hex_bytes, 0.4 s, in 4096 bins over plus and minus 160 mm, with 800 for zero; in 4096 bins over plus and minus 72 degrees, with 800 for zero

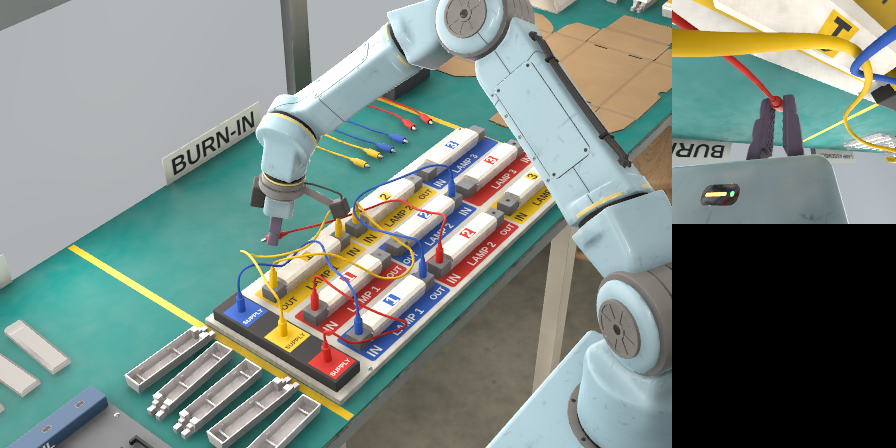R -129 905 1155, -21 98 0, -2 -1 -100, 10. Base. Camera 1750, -2 61 79, 100 4 0

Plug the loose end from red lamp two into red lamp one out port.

8558823FD7ED93A77CFF0800800800
